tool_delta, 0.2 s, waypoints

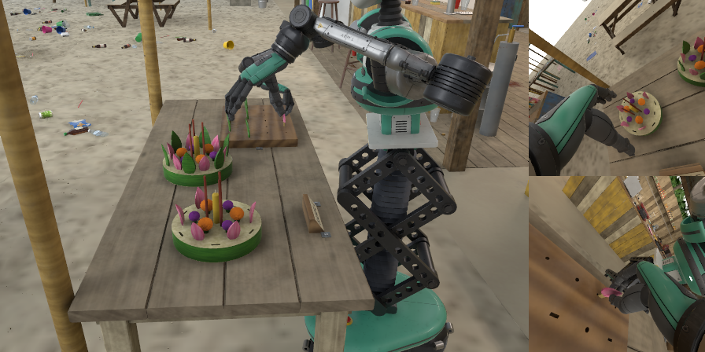R 72 557 1634, 18 95 -25, 98 -17 5, 5, tips 15 37 124, 23 57 126, 6 57 125, -10 41 60, -21 40 54. L -17 331 980, 0 100 0, 98 0 18, 96, tips 15 12 123, 21 -106 124, 4 -106 125, -13 -107 122, -28 -104 102. Base. Camera 612, 0 45 89, 100 0 0

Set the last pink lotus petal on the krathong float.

R493500479502498509495t500505499i500497499m500499500r500500500l500501499 B500500500
